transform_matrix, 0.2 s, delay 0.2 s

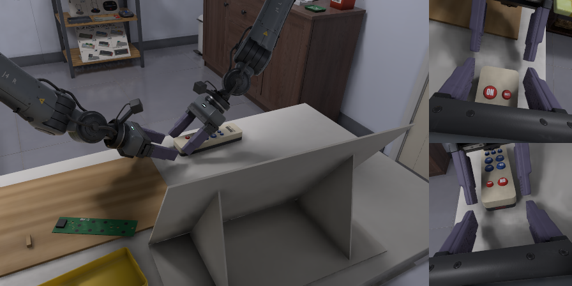R 207 -99 788, 34 79 -50, 92 -40 0, 74. L 224 -58 791, -30 -70 -64, -92 40 0, 74. Base. Camera 763 -655 1316, -49 68 -55, 80 60 3
right matrix: 0.195 0.918 0.345 0.207 0.462 -0.396 0.793 -0.099 0.865 0.004 -0.502 0.788; gripper: 0.074
left matrix: -0.257 -0.917 -0.304 0.224 -0.591 0.398 -0.702 -0.058 0.765 0.000 -0.644 0.791; gripper: 0.074
base: 0.000 0.000 0.000

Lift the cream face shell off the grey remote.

right matrix: 0.196 0.918 0.345 0.206 0.463 -0.396 0.793 -0.099 0.865 0.004 -0.503 0.788
left gripper: 0.045
